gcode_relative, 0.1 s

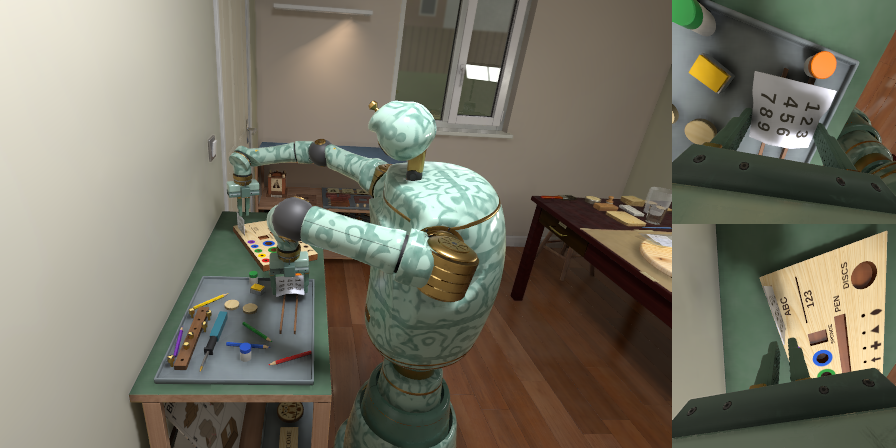R 540 -560 122, 1 -2 -100, -94 -34 0, 13. L 362 -162 43, -4 -8 -100, -100 -3 5, 83. Base. Camera 367 873 735, -11 -90 -41, -99 10 6

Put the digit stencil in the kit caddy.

T1 G91 G1 X-3.6 Y10.2 Z8.5 A0.2 B-0.1 C-4.0 S19.9
T2 G91 G1 X0.9 Y-4.4 Z6.1 A-2.5 B1.8 C2.3 S82.5
